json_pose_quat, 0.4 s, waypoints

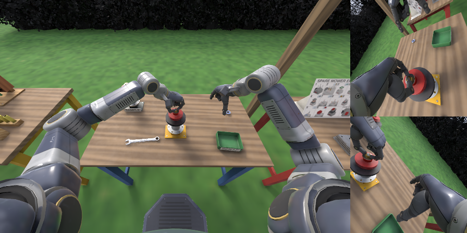R 525 -209 1068, 1 0 -100, 94 34 1, 70, tips 15 -11 123, 16 104 124, 6 43 74, -10 40 66, -22 39 60. L 537 -3 1010, 0 0 -100, -55 84 0, 5, tips 17 -33 107, 19 -60 109, 6 -45 63, -10 -43 56, -22 -42 51. Base. Head 0 50. Camera 110 -1 1474, 64 0 -77, 0 -100 0
{"right": {"position": [0.525, -0.209, 1.068], "rotation": [0.002, 0.573, 0.819, 0.002], "gripper": 0.070, "thumb": [0.015, -0.011, 0.123], "index": [0.016, 0.104, 0.124], "middle": [0.006, 0.043, 0.074], "ring": [-0.010, 0.040, 0.066], "little": [-0.022, 0.039, 0.060]}, "left": {"position": [0.537, -0.003, 1.010], "rotation": [0.001, 0.285, -0.959, 0.001], "gripper": 0.005, "thumb": [0.017, -0.033, 0.107], "index": [0.019, -0.060, 0.109], "middle": [0.006, -0.045, 0.063], "ring": [-0.010, -0.043, 0.056], "little": [-0.022, -0.042, 0.051]}, "base": [0.000, 0.000, 0.000], "head": [0.002, 0.874]}

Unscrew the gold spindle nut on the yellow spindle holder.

{"right": {"position": [0.526, -0.209, 1.068], "thumb": [0.015, -0.012, 0.123], "index": [0.015, 0.104, 0.124], "middle": [0.006, 0.043, 0.075], "little": [-0.021, 0.039, 0.060]}, "left": {"position": [0.537, -0.002, 1.009], "rotation": [0.001, 0.477, -0.879, 0.001], "gripper": 0.000, "thumb": [0.022, -0.059, 0.088], "index": [0.024, -0.034, 0.089], "little": [-0.021, -0.041, 0.052]}}
